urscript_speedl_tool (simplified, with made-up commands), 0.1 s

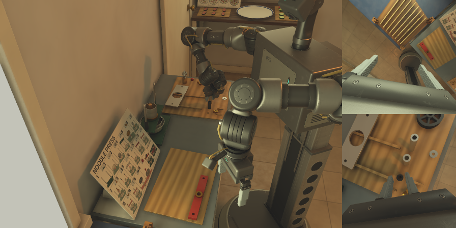R 192 1086 1534, -15 90 41, 94 1 33, 32. L 143 697 570, 0 100 0, -31 0 95, 110. Base. Camera 1168, -2 61 79, 100 4 0

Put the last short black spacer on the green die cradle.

right: speedl(in_tool([-0.027, 0.004, 0.068, 0.00, 0.00, 0.00]), a=5)
right: rq_move(182)
left: speedl(in_tool([0.000, 0.000, 0.000, 0.00, 0.00, 0.00]), a=5)
left: rq_move(0)
set_base([0.000, 0.000, 0.00])
